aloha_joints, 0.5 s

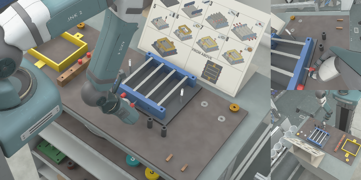R joints 16 72 133 -57 99, 413 -68 43, 65 43 -63, -2 -81 -58, 2, tips 17 35 124, 17 57 125, 7 45 62. Torso joints 876. Base. Camera -243 -623 1079, 52 42 -74, 63 -78 0
[0.277, 1.252, 2.323, -0.987, 1.734, 0.02, 0.017, 0.035, 0.124, 0.017, 0.057, 0.125, 0.007, 0.045, 0.062, 0.876, 0.000, 0.000, 0.000]

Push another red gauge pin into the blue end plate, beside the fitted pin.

[0.260, 1.239, 2.285, -0.941, 1.752, 0.00, 0.020, 0.051, 0.118, 0.019, 0.042, 0.120, 0.007, 0.045, 0.062, 0.876, 0.000, 0.000, 0.000]
